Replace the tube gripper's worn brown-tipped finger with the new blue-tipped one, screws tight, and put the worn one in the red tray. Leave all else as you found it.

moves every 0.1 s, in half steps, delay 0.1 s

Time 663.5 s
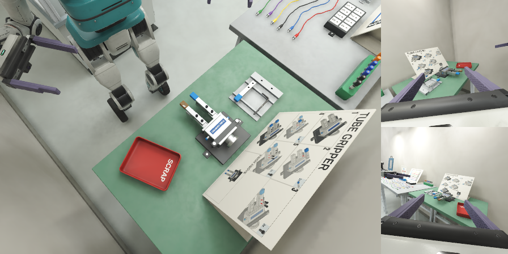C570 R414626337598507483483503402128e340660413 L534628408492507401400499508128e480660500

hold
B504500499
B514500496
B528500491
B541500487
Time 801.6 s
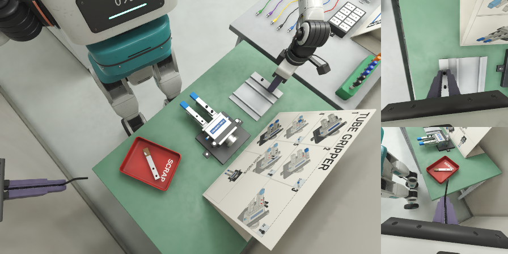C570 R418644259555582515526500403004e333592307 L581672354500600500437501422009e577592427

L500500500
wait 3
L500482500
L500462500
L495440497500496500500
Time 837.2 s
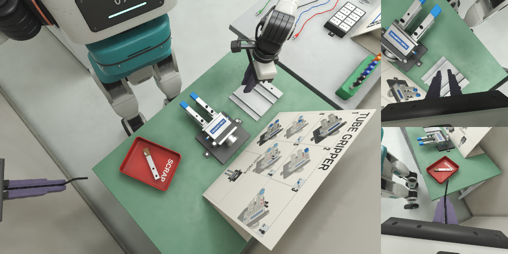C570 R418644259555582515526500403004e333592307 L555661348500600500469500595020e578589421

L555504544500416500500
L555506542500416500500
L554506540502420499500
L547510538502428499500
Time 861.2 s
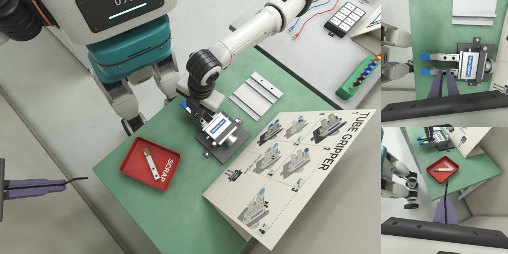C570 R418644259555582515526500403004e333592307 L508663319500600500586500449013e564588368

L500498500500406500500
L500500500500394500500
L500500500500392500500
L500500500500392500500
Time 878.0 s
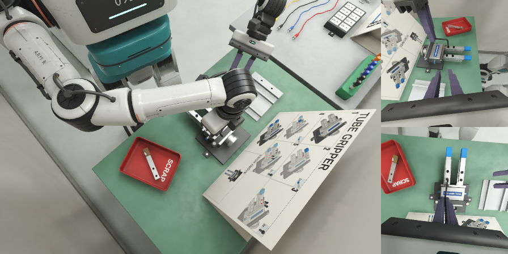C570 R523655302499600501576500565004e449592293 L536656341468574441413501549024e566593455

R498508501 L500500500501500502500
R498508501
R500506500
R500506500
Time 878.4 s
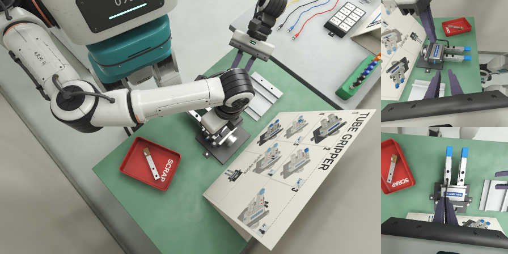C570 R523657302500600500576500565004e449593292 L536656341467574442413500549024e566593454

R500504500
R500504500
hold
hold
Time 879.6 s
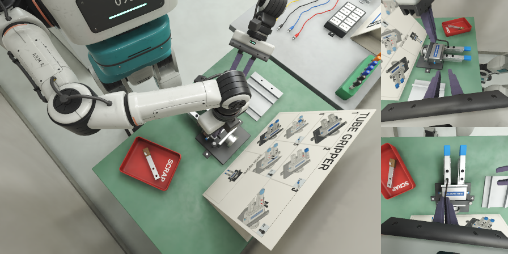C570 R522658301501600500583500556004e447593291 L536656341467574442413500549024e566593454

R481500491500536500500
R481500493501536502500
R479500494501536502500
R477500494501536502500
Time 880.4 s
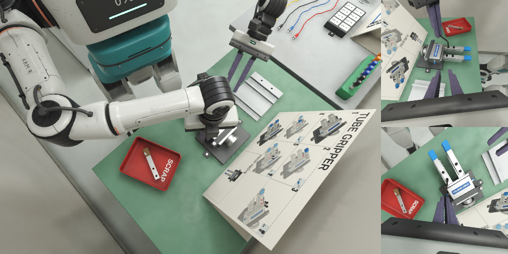C570 R514658298501600500600499506004e439594285 L537656341467574442413500549024e566593454

R476500503501536502500
R475500506501536502500
R475500508501536502500
R475500508501534502500
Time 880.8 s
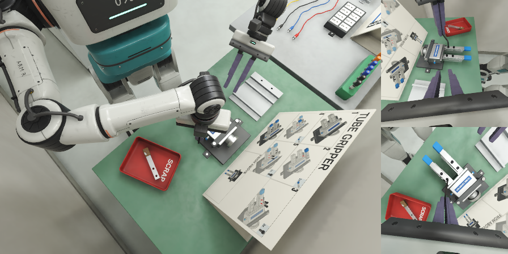C570 R509658299501600499598499479004e435594282 L537656341467574442413500549024e566593454

R476500510501534504500
R474500512501536504500
R475500514503536503500
R476500516503536503500
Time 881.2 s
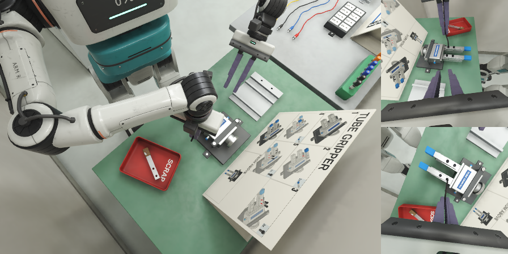C570 R505658300501600499589498455004e432594281 L537656341467574442413500549024e566593454

R476500518503536503500
R477500520502536501500
R479500521502534501500
R480500523503534503500
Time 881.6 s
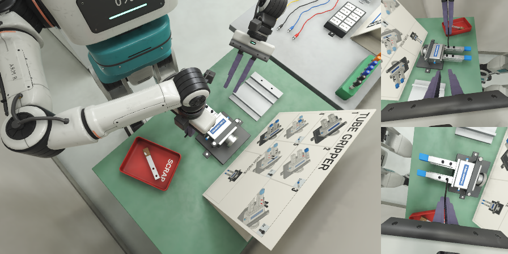C570 R501658302501600498574498433004e429594280 L537656341467574442413500549024e566593454

R481500527503536503500
R482500529503536503500
R483500528505536503500
R486500529505536503500
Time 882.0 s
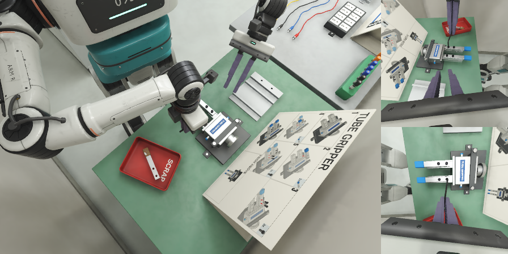C570 R499658306501600498554497416004e428594279 L537656341467574442413500549024e566593454

R487500531505536503500
R490500535504536501500
R492500534504536501500
R494500535504534501500
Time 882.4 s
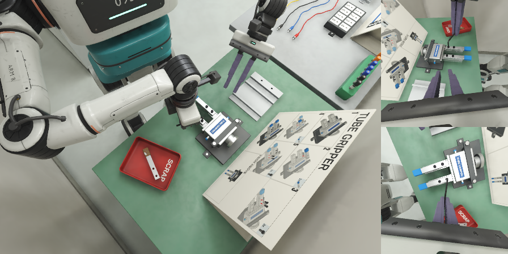C570 R497658309501600498531498405004e428595279 L537656341467574442413500549024e566593454

R496500528504522501500
hold
hold
R499500509506498500500
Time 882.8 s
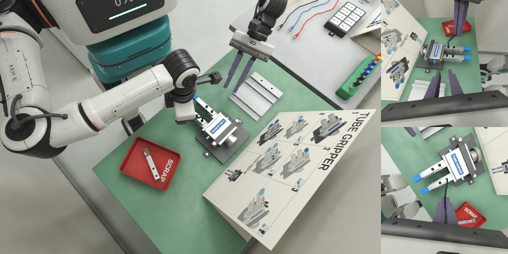C570 R496658312500600497516497401004e429595280 L536656341467574442413500549024e566593454

R500500500506492500500
R501500491504482501500
R504498486501472502500
R503490489500478500500
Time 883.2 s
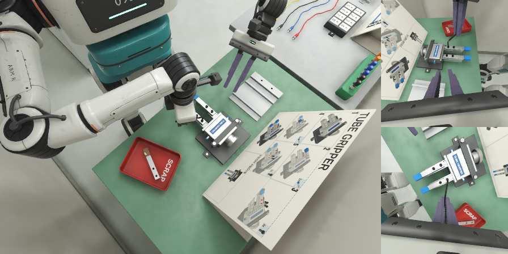C570 R496658311500600500522500403004e428595279 L536656342467574442413500549024e566593454

R503482495500486500500
R506486486500468500500
R511496476498444501500
R517500472500432500500
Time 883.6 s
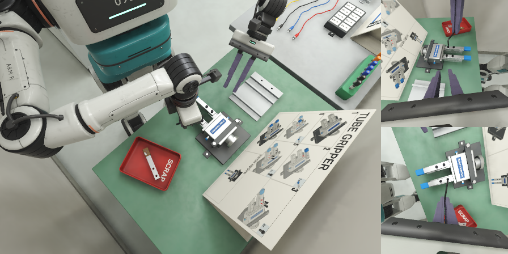C570 R497655309500600500541500409004e428594279 L536656341467574442413500549024e566593454

R522500475500428500500
R525500478499428498500
R528500483498428499500
R530500489498428499500
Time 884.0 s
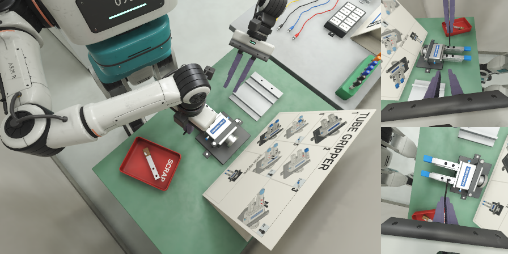C570 R502655303500600500582500442004e430593280 L536656341467574442413500549024e566593454

R533500492500428500500
R535500498500428500500
R535500504500428500500
R535500510499428498500
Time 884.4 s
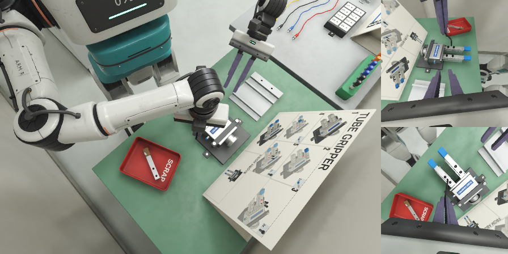C570 R509655301500600500600500493004e436593283 L536656341467574442413500549024e566593454

R534500515499428498500
R531500520499430498500
R528500523500434500500
R517500516500458500500
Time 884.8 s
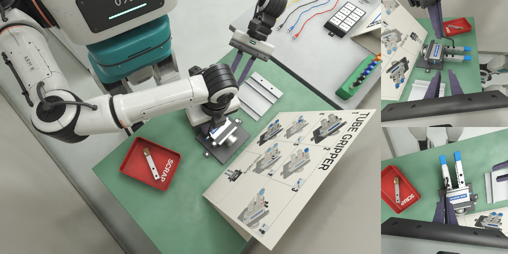C570 R516655304500600500589500546004e443592287 L536656341467574442413500549024e566593454

hold
hold
hold
hold
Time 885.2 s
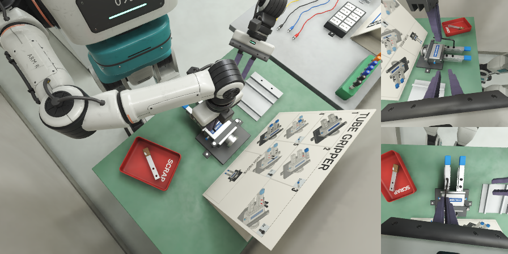C570 R518655306500600500579500562004e445592289 L536656341467574442413500549024e566593454

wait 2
R500504500
R500508500
R500508500
R500506500
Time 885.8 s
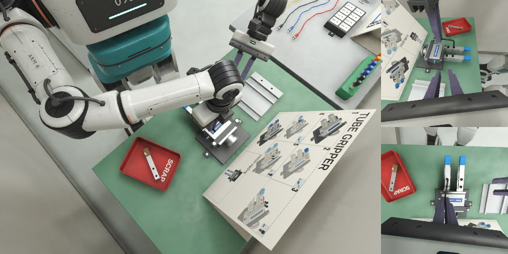C570 R518656306500600500579500562004e445593289 L536656341467574442413500549024e566593454

R500506500
hold
R500502500
hold
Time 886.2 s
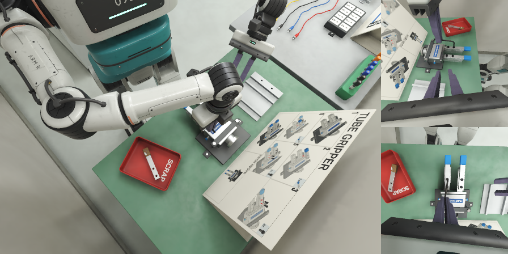C570 R518657306500600500579500562004e445593289 L536656341467574442413500549024e566593454

hold
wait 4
R493500496500514500500
R484500490500530500500
R482500489501536502500
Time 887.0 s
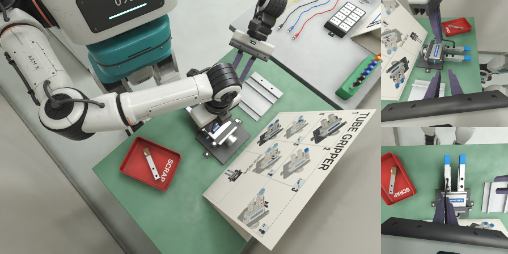C570 R517657306501600500583500555004e444593288 L536656341467574442413500549024e566593454

R481500491501536502500
R481500493501536502500
R479500494500536500500
R477500494500536500500
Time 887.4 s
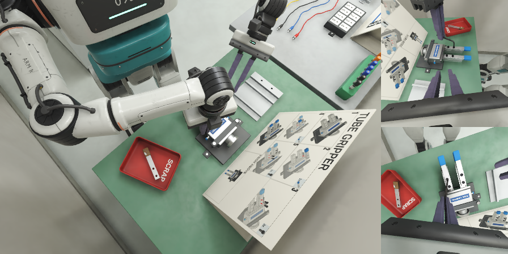C570 R512658303501600500596499528004e439594285 L536656341467574442413500549024e566593454

R478500496501536502500
R479500498501536502500
R477500499501534502500
R475500501501534502500
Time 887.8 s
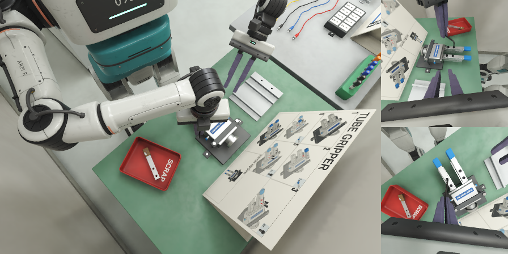C570 R509658303501600500600499505004e436594283 L536656341467574442413500549024e566593454

R476500503501536502500
R476500505501536502500
R475500506501534502500
R475500508501534502500
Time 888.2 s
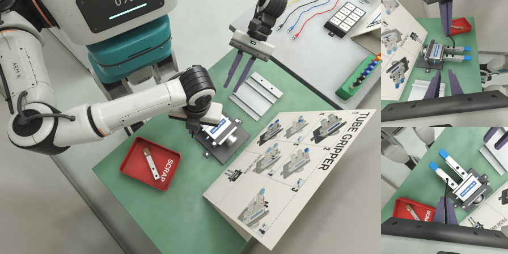C570 R504658303501600499598499478004e432594281 L536656341467574442413500549024e566593454

R476500510501536504500
R476500511503536503500
R477500513503536503500
R476500516502534501500
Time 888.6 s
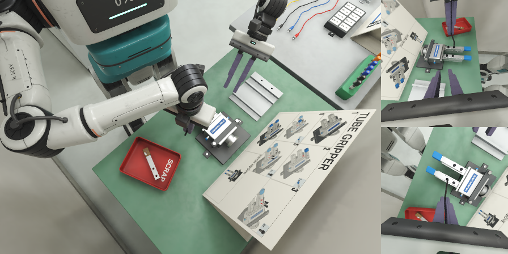C570 R500658305501600499589499454004e429594280 L537656341467574442413500549024e566593454

R476500518502534501500
R477500520503536503500
R479500521503536503500
R480500523503536503500
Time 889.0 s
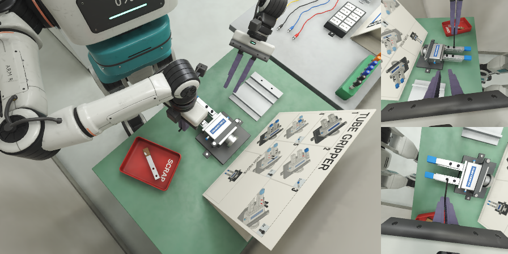C570 R496658307501600499571498430004e426594278 L537656341467574442413500549024e566593454

R480500525503536503500
R483500526503534503500
R483500528505534503500
R484500530504536501500
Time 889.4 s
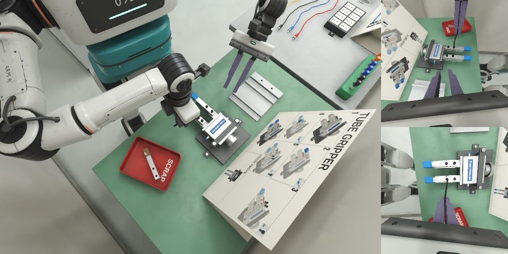C570 R494658310501600498554498416004e426595278 L537656341467574442413500549024e566593454

R487500531504536501500
R489500533505536503500
R492500534505536503500
R494500535504536501500
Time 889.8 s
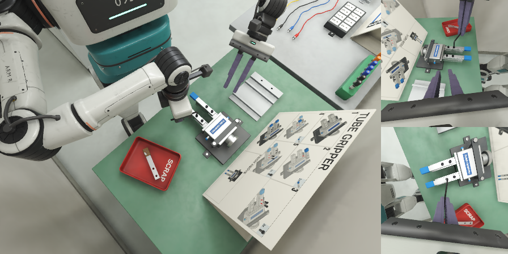C570 R492658314501600498530498405004e426595278 L536656341467574442413500549024e566593454

R494500535504534501500
R496500528504522501500
hold
R499500517
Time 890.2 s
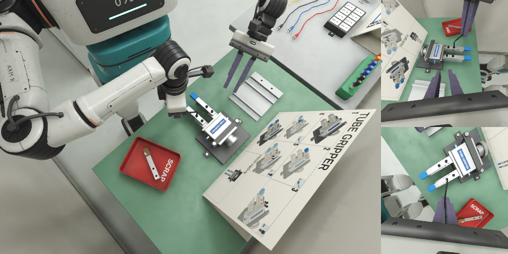C570 R491658317500600497511497401004e428595279 L536656341467574442413500549024e566593454

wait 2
R500500508504498501500
R500500500504492501500
R501500491504480501500
R504498484502472501500
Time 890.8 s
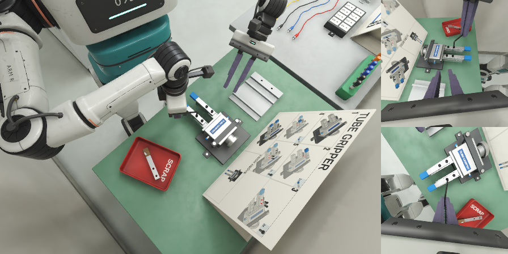C570 R491658317500600499514499401004e427595279 L536656341467574442413500549024e566593454

R503490489500480500500
R501478496 L499498498501498502497
R500466500 L496486489505480515500
R504462501502502499500 L496474474509462531500
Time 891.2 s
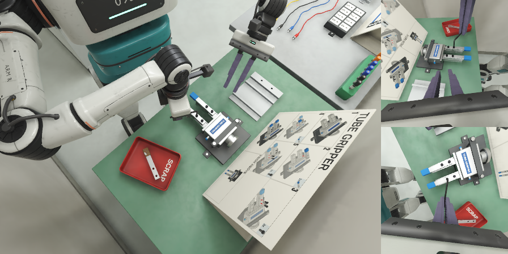C570 R492655315500600500527500404004e426594278 L536656341467574442413499549024e566593454

R523472506511522496500 L494470468511456536500
R541486511520546492500 L494470468510456539500
R547492511525556492500 L494470468510456539500
R549488510527556494500 L497468470510456539500
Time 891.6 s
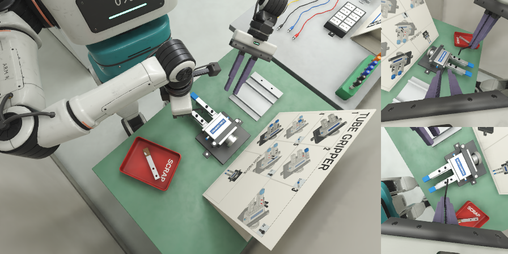C570 R498649316505599510504509401004e427594279 L535649334467570436406469515021e569593451

R549484510528556496500 L495468470510458541500
R547482511529554498500 L495468470511458543500
R549478508530554501500 L495468470511460543500
R547476509532554503500 L495468470509460543500
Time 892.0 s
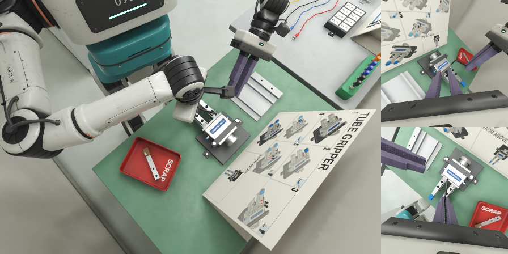C570 R507646318513596525469528409004e428596279 L534643328467566432418445486021e570593448

R547472509533552505500 L497468470509460543500
R546470507533550507500 L496468472510460545500
R545468505536550510500 L498468471510462545500
R541468504535546510500 L496468474511466543500
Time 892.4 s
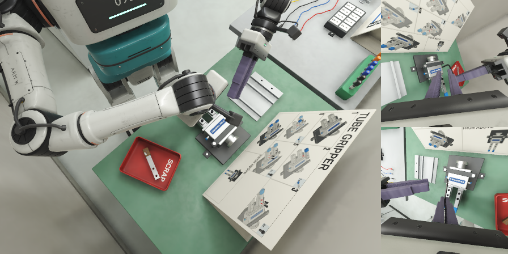C570 R517640320522588541435545438004e430598280 L533636322468560427449424460021e572593445

R525478501521526506500e504502501 L497480484506478527500e505492488
R508492500507508502500e502500501 L498494494
hold
hold
